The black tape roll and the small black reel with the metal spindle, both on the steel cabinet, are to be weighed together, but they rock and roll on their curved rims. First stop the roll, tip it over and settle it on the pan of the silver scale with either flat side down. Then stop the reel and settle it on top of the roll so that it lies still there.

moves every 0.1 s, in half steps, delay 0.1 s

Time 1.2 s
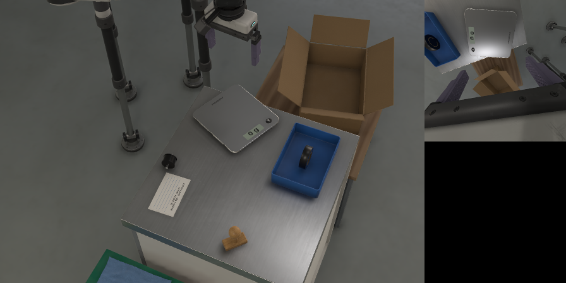C553 R501736489505600502417503556110e410689502

hold
R504502496500504498500
R508504490502508496500
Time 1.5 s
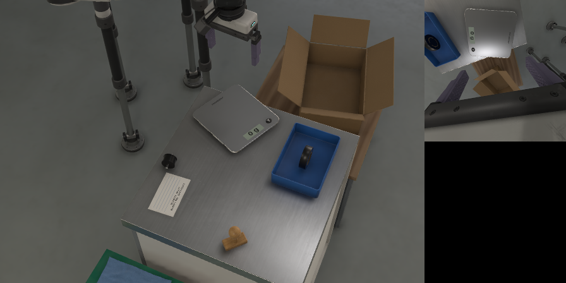C553 R501737489505600502418503557110e410689502

R516508480502516492500
R526514470504526488500
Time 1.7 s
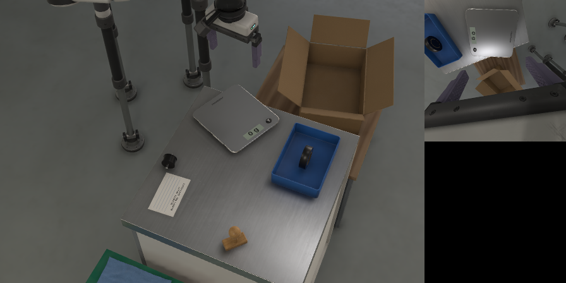C553 R503737487508600502421505562110e410690501

R532516462504532486500
R534518458504534486475
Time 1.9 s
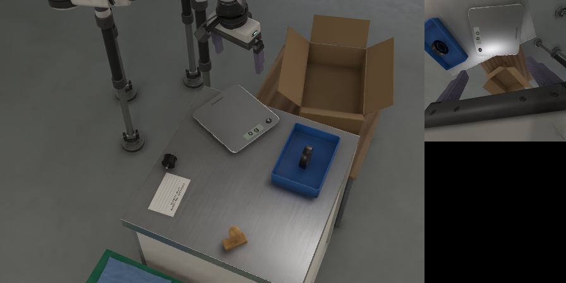C553 R506739483513599503430507571110e411692500

R534518458504534484500
R534520458506534484500
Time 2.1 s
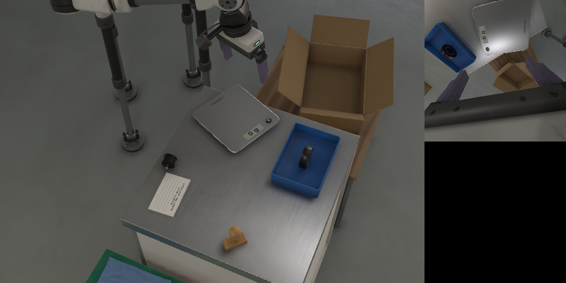C553 R510741478519598503440510579110e412694500

R534520458504534484500
R534520460504534484500
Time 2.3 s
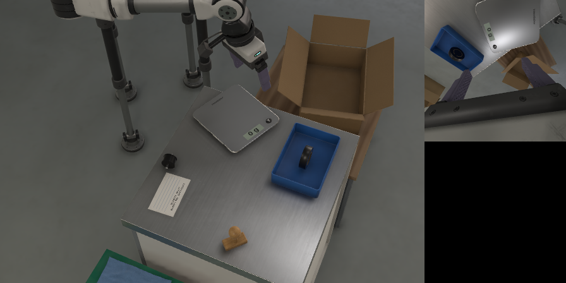C553 R514743474525597502451511586085e414696499

R534520460504534484500
R534522460504534484500
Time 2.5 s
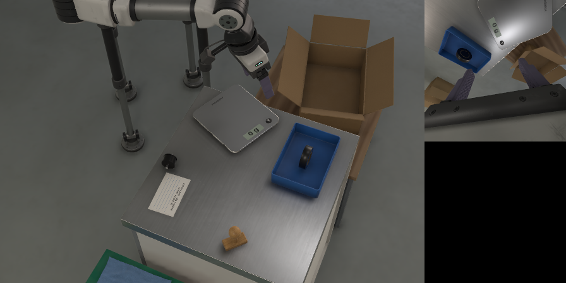C553 R517745469530595500463512592085e415699498

R534524460504536484500
R532524460504536484500
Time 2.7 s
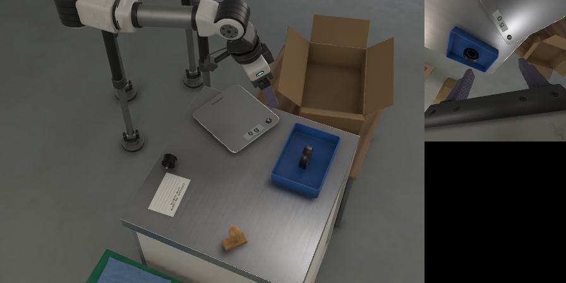C553 R521748465536593497477512596085e416701497

R532524462504534484500
R534526462504534484500
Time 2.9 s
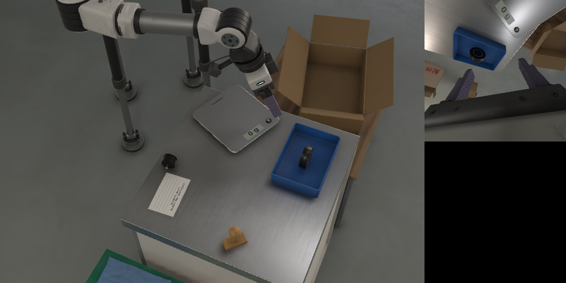C553 R524751461540591494490511599085e417704496

R534528462504534484500
R532528464504534484500
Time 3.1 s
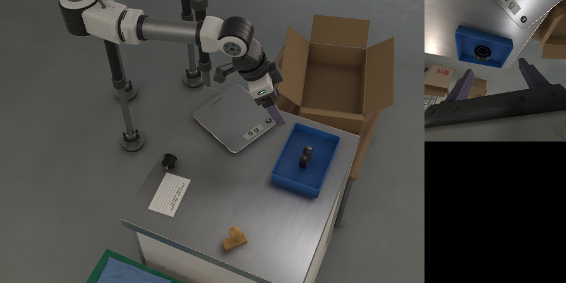C553 R528754457544589490503509599085e419707496

R530532466504534484500
R530536468504534484500
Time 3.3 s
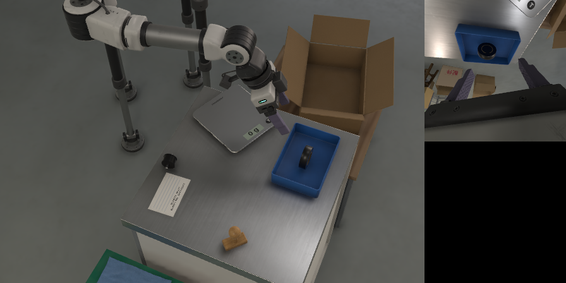C553 R531757453548587486517507598085e420709495

R528538472504534484500
R524538476504534486500
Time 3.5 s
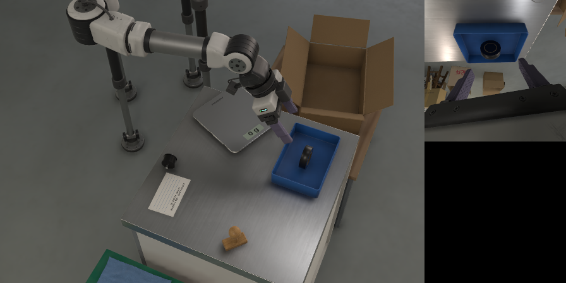C553 R535761450551584481529504595085e421712495

R518534482504528488500
R512526490502518490500
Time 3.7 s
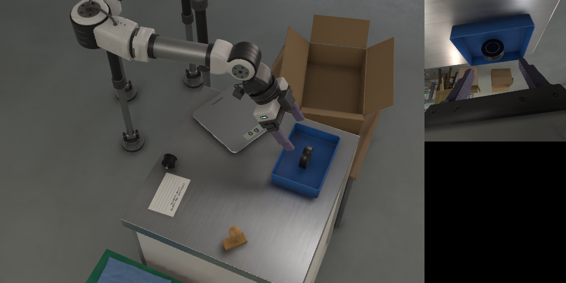C553 R537765448552582477540501592085e423715495

R506514494500510494500
R502504498
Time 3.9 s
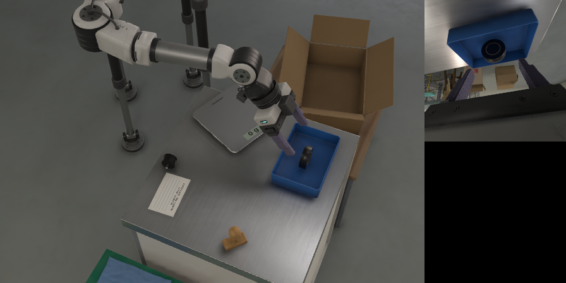C553 R537767447553581475543500590085e423716495

hold
hold
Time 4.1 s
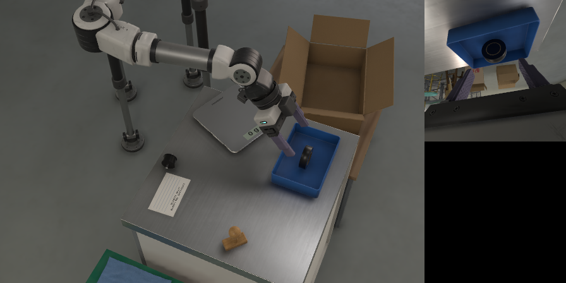C553 R538767447553581474544500590085e423716495

R500502500
R504510498
R508524496
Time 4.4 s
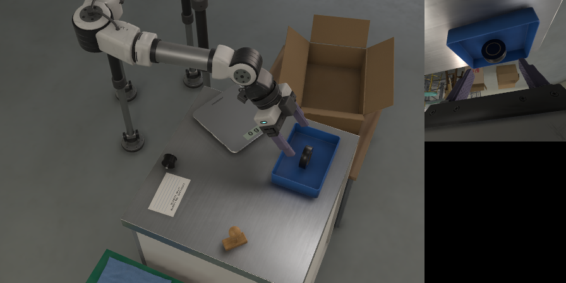C553 R538767447553581474544500590085e423717494

R514544492502502500500
R518556492
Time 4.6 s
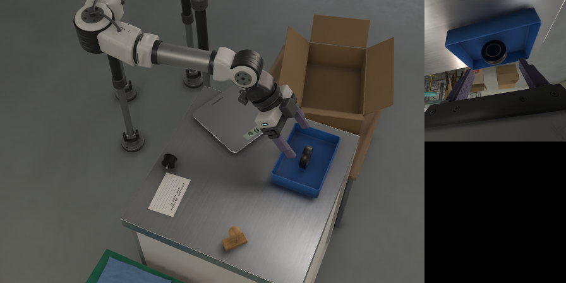C553 R539771446553581474544500590085e425719494

R516554492
R514546494500500500468
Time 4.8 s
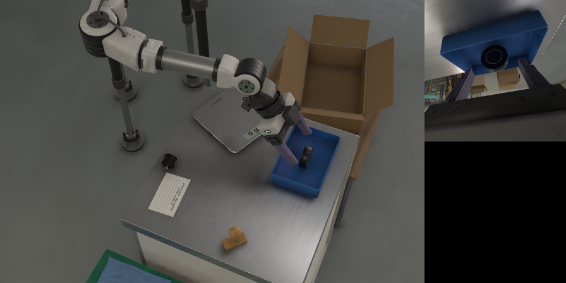C553 R540775446553581475545499589085e426720494

R508532496
R506518498
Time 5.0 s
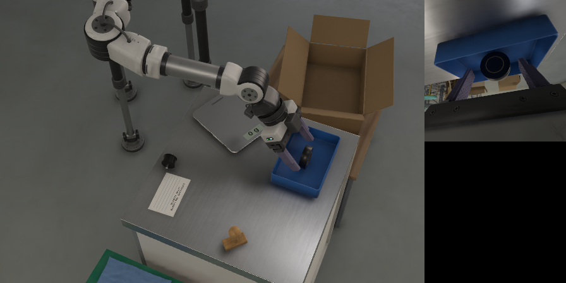C553 R542782445553581475545499589085e429724494

hold
R500502500
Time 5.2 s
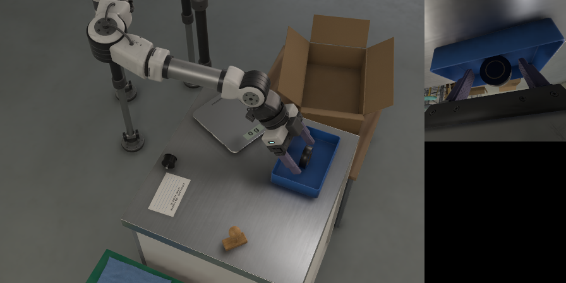C553 R543783445553581475545499589072e429724494

hold
hold
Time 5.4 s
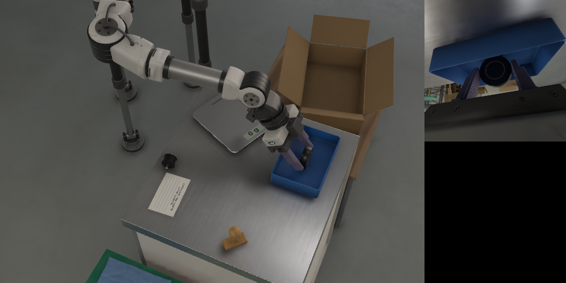C553 R543783445553581475545499589057e429724494

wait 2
R500490500
R500478500498498504500
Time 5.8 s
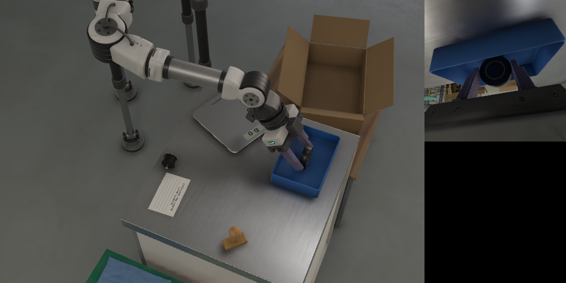C553 R542783445553581475545499589057e429725494

R500462502498494510500
R496452506498490516500
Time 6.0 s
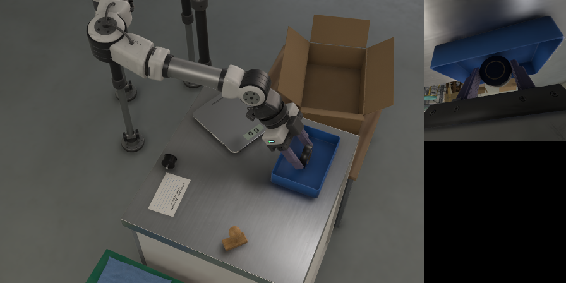C553 R542780445551582474544501590057e430721493

R490448508496486524500
R484452514496484530500
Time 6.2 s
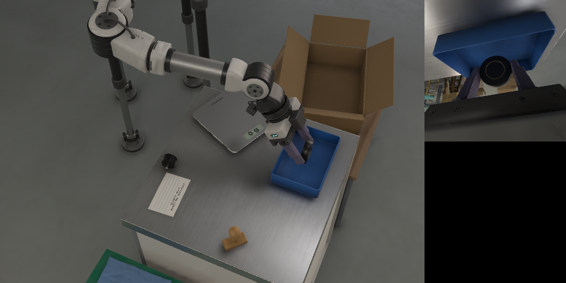C553 R542776445548584476541503591057e431718493

R478460520496482534500
R472466524494480534500
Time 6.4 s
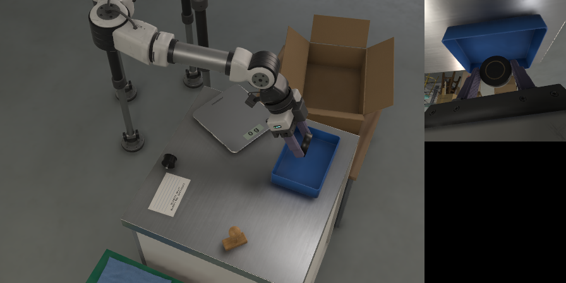C553 R540771447540589477535509593057e433712492

R470470528494480534500
R466476532496480534500
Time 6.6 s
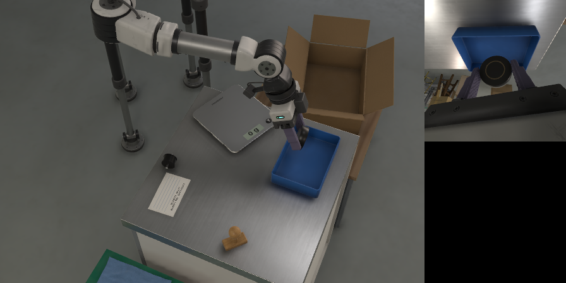C553 R537766450528593477524516596057e436703492

R464482534496480534500
R462486534496480534500
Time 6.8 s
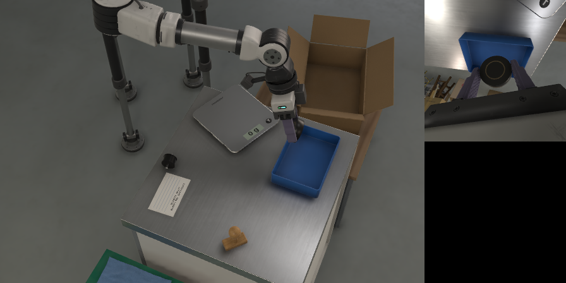C553 R533764454518596478514520597057e437699493

R462490534494482534500
R462492534494482534500
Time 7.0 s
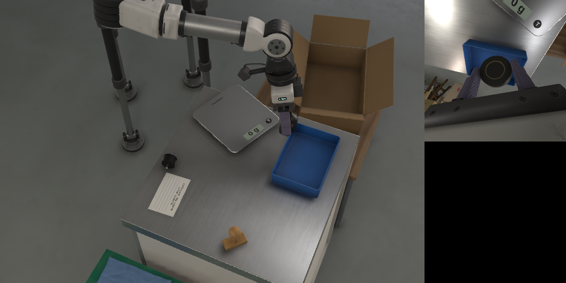C553 R529763457507597477504523597057e438694493

R460496534496480534500
R460498534496480534500
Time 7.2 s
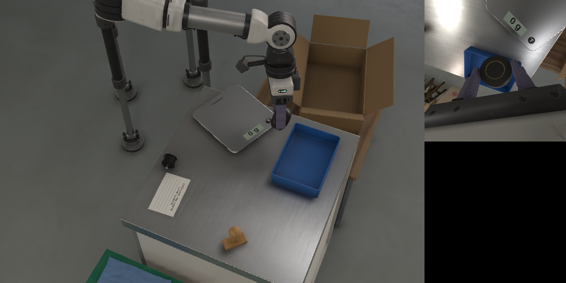C553 R524762461497597475494525597057e440691494

R462500536494482534500
R462504536494482534500
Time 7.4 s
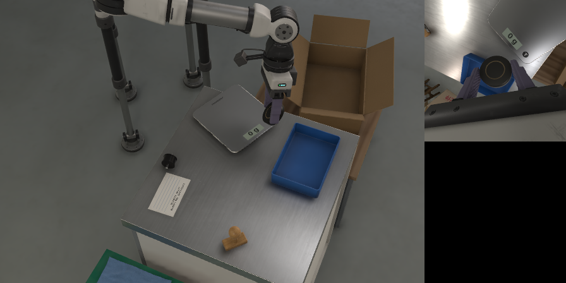C553 R521762464489596473486525596057e440689494

R462506534496480534500
R462508534496480534500
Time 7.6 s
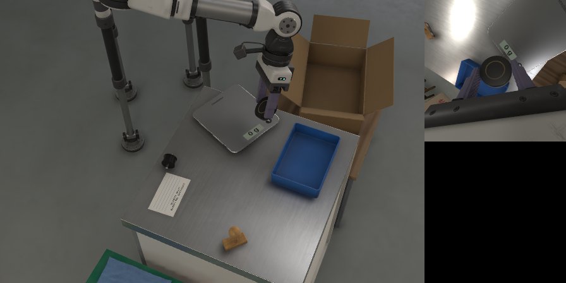C553 R517762468479593470476525594057e442686495

R462512534494482534500
R462514534494482534500
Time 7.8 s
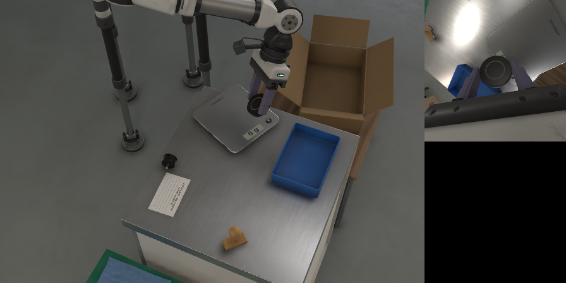C553 R512763472468588465464522591057e446684496

R464516532496480534500
R466520532496480534500
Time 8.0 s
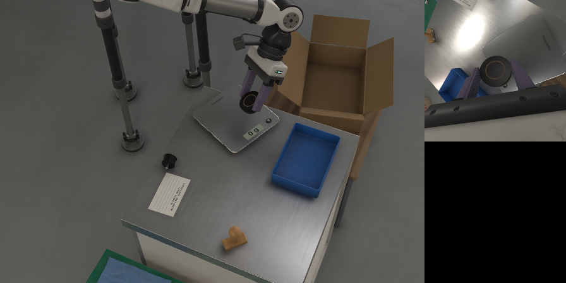C553 R508765476460583461455519587057e449683496

R468526530494482534500
R470530528494482534500
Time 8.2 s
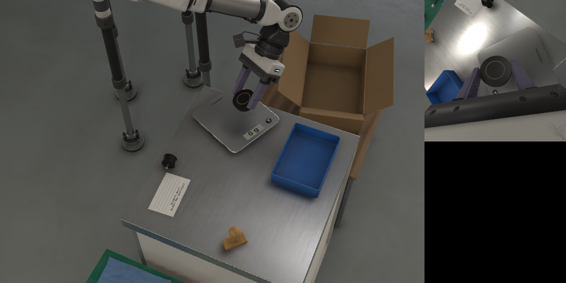C553 R505767478454578458448515584057e450683496

R476534524496482534500
R482536518496482530500
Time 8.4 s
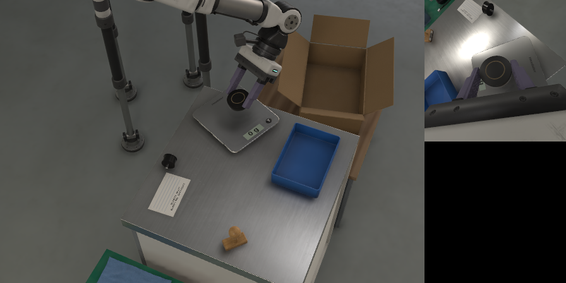C553 R501771482446569451439508579057e458685496

R488530512496486522500
R494522506498490516500
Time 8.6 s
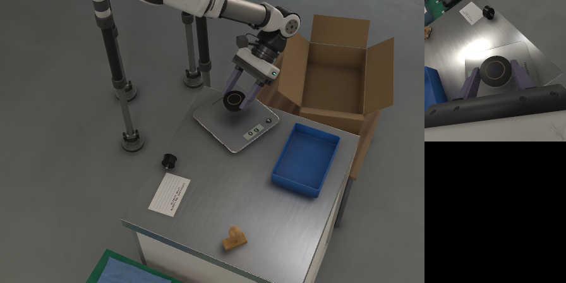C553 R499774483443564448435504576057e460686496

hold
R500504500
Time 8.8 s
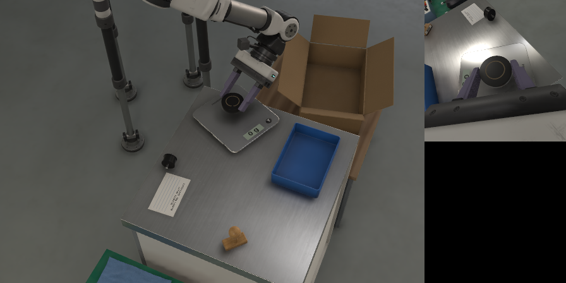C553 R498776484442560445431500573057e463688496

hold
hold
R500508500
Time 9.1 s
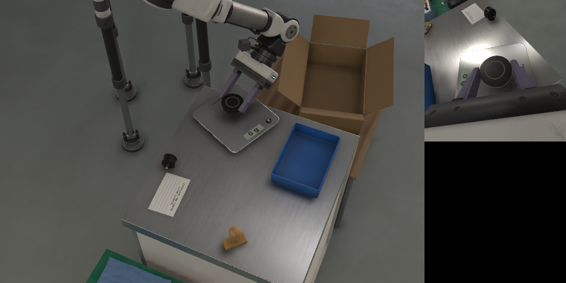C553 R498777484441559445431499573057e463688496

R498518500
R496526498
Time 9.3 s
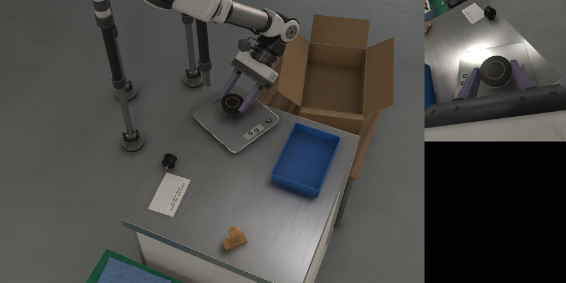C553 R498778484441559445431500573057e464690496

R498528498500500502500
R498520498
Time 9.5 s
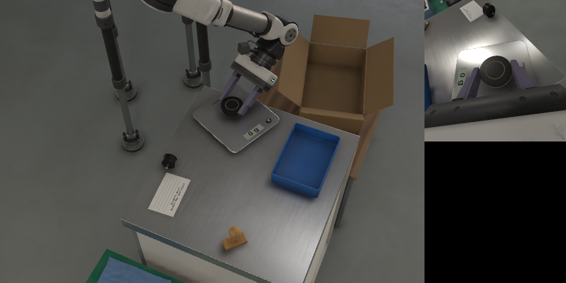C553 R498781484441559445431499573057e465692496

R500512500
hold
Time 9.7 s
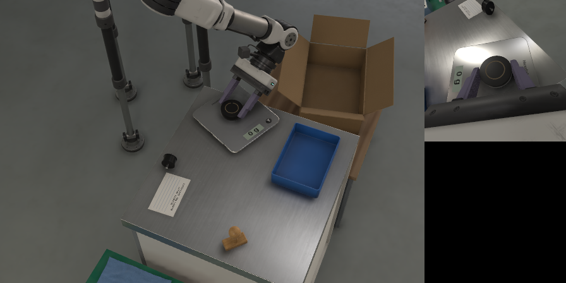C553 R498783484441559445431499573057e465693495

hold
hold
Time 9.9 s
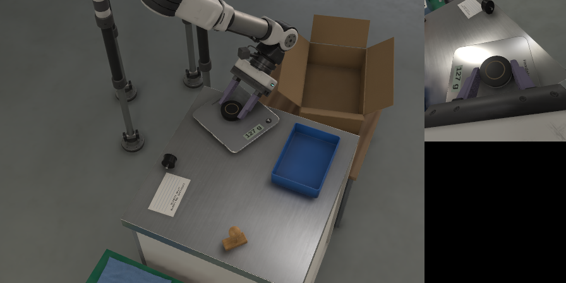C553 R498783484441559445431499573057e465693495

R500502500500498500517
hold
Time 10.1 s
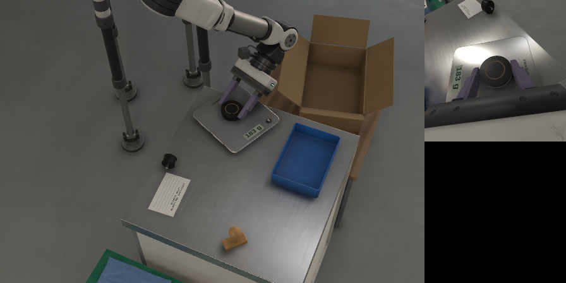C553 R498783484441559445431499573057e465693495

hold
hold
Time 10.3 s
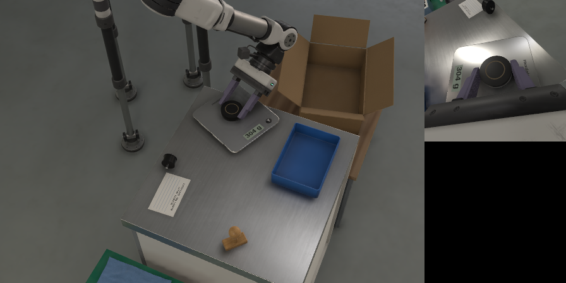C553 R498783484441559444431499572061e465693495

hold
hold
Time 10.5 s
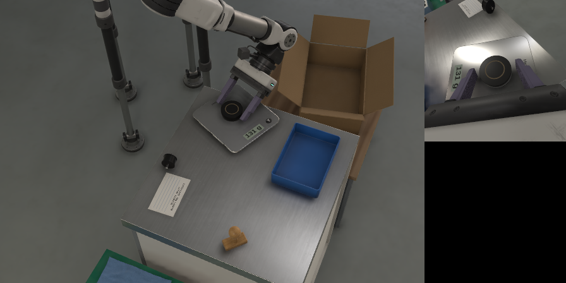C553 R498783484441559444431499572074e465693495

hold
hold
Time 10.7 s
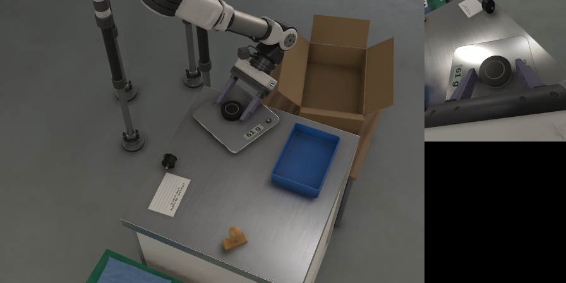C553 R498783484441559444431499572074e465693495

R500488500
R498474498502500498500
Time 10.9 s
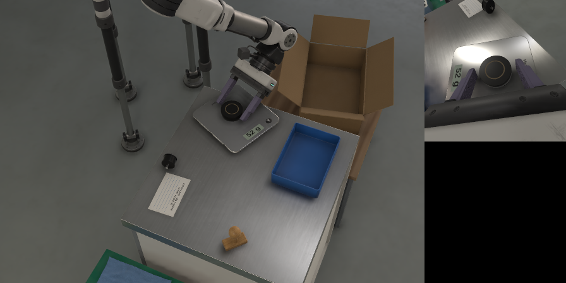C553 R498783484441559444431499572074e465692496

R492456494506494496500
R484442486512488494500
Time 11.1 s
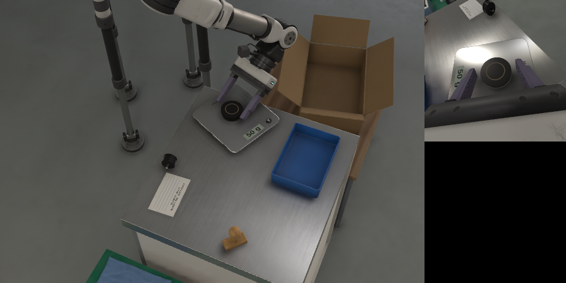C553 R498781484442559445431499572074e464691496

R468438474518484490500e406434510
R452446462522480486481e368452511
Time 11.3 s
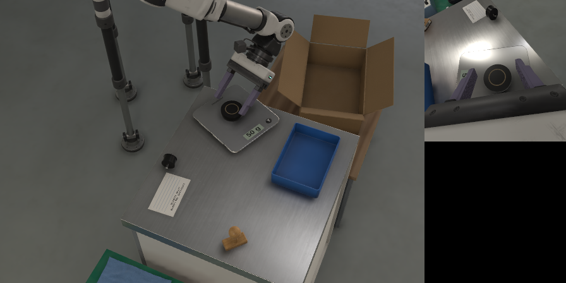C553 R496775482445563445427498569074e458684496

R440460452524476486500e336496509
R432472446524476486500e326526517
